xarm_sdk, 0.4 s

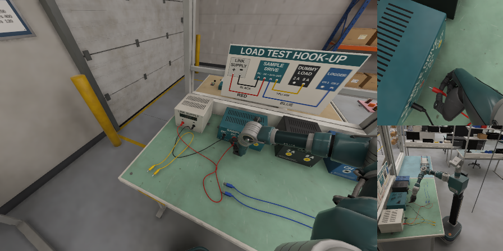R 508 -386 42, 70 29 -66, -44 -55 -71, 0, tips 18 35 106, 19 57 107, 7 45 63, -10 43 56, -22 42 51. Base. Head -16 42. Camera 133 -28 607, 71 -20 -67, -27 -96 0
arm.set_servo_cartesian([508.2, -385.6, 41.9, -132.7, -14.8, -54.1])
arm.set_gripper_position(2)
arm.move_thumb(18.5, 35.4, 105.7)
arm.move_index(18.6, 56.5, 107.3)
arm.move_middle(6.5, 44.8, 62.5)
arm.move_ring(-10.1, 43.1, 55.5)
arm.move_little(-22.0, 41.6, 50.9)
base.move(0.0, 0.0, 0.0)
head.move(-15.8, 42.1)

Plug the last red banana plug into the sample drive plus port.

arm.set_servo_cartesian([519.7, -395.2, 42.1, -132.2, -16.0, -54.5])
arm.set_gripper_position(0)
arm.move_thumb(19.3, 42.0, 102.5)
arm.move_index(19.6, 50.4, 104.1)
arm.move_middle(6.6, 44.9, 62.5)
arm.move_ring(-10.4, 42.6, 55.7)
arm.move_little(-21.6, 41.6, 50.9)
base.move(-0.1, 0.0, 0.0)
